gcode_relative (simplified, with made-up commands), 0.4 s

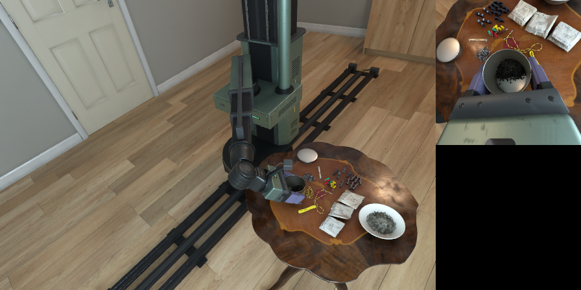R 443 515 699, -61 58 -54, 69 73 0, 67. Base. Camera 903 772 1373, -47 -59 -66, -67 72 -17

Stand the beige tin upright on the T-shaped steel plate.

G91 G1 X0.0 Y0.0 Z0.0 A0.0 B0.0 C0.0 S94.0
